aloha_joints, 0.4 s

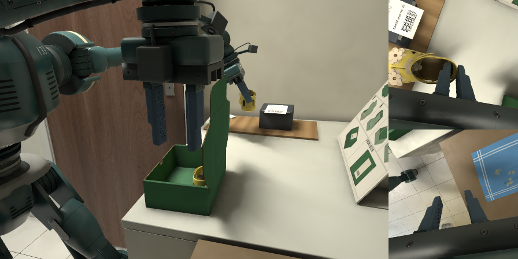R joints 107 22 -87 62 -80 105 -43, 561 -145 253, 0 1 -100, 100 -9 0, 40. L joints 93 77 -85 94 -102 72 28, 528 471 160, 48 8 -88, 16 -99 0, 11. Torso joints 345. Base. Camera 711 -449 382, -36 87 -33, 93 37 -3
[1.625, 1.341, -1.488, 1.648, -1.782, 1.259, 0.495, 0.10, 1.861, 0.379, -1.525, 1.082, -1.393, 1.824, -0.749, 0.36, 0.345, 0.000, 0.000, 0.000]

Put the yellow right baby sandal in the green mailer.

[1.621, 1.337, -1.490, 1.641, -1.781, 1.254, 0.492, 0.07, 1.859, 0.372, -1.526, 1.072, -1.395, 1.824, -0.752, 0.36, 0.345, -0.040, -0.032, 0.126]
